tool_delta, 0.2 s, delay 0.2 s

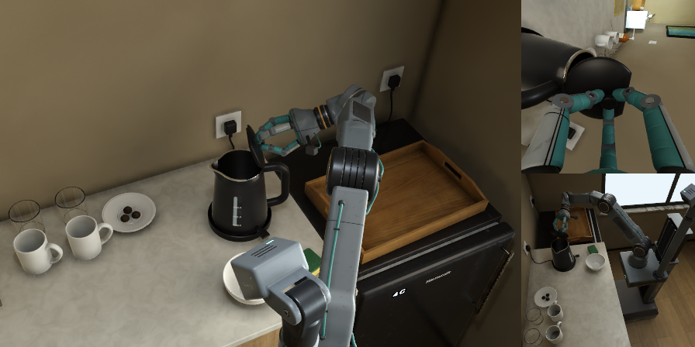R 36 977 1106, -91 40 -12, -41 -83 37, 15, tips 0 -15 145, 14 8 145, -13 8 145. Camera 1267, 2 70 71, 100 -3 0

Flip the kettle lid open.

R496492483473513500485t500506498i489493494m511493494
